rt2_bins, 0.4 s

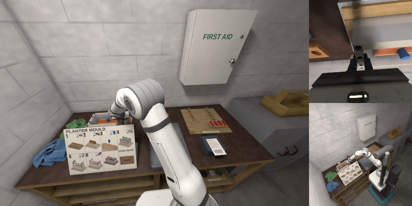R 619 331 126, 56 0 -83, 0 100 0, 19. Base. Head -5 36. Camera 11 143 704, 81 -7 -59, -9 -100 0

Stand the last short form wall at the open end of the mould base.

0 128 128 128 128 128 128 182 128 128 128 128 128
